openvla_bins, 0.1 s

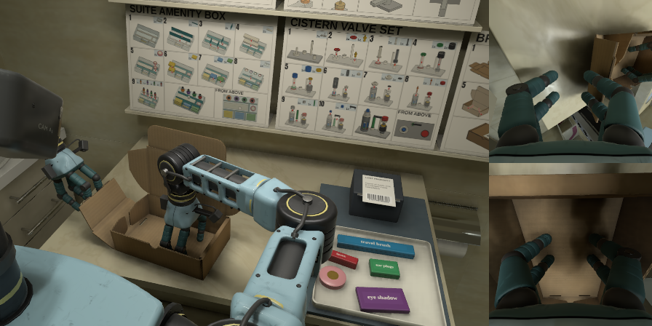R -135 186 940, -3 84 55, -38 50 -78, 52, tips 19 -34 131, 19 34 131, -19 35 131, -19 -34 131. L -381 89 1002, 46 83 30, 80 -24 -55, 36, tips 19 26 131, 19 -26 131, -19 -26 131, -19 25 131. Base. Camera 690, 2 -84 -55

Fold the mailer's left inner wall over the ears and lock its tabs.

128 128 128 128 128 128 133 128 128 128 128 128 128 128 128 128 128 128 128 137 128 126 127 131 120 98 128 130 128 128 126 128 128 126 128 128 130 128 128 128 128
